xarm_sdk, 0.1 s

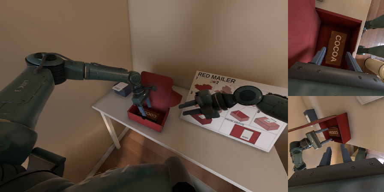R 445 -73 173, 8 76 -65, -20 -62 -76, 30. L 481 110 79, -7 -35 -93, -98 19 0, 64. Base. Camera 111 23 509, 73 21 -65, 27 -96 0
right.set_servo_cartesian([444.8, -73.2, 173.3, -130.5, 5.8, -10.6])
right.set_gripper_position(231)
left.set_servo_cartesian([481.4, 110.3, 79.3, -179.9, -21.0, -101.1])
left.set_gripper_position(493)
base.move(0.0, 0.0, 0.0)

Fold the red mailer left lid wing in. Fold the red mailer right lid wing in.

right.set_servo_cartesian([459.3, -68.4, 185.4, -125.7, 19.2, -15.2])
left.set_servo_cartesian([486.3, 133.0, 116.5, -180.1, -20.2, -101.0])
left.set_gripper_position(278)
base.move(0.0, -0.1, 0.0)
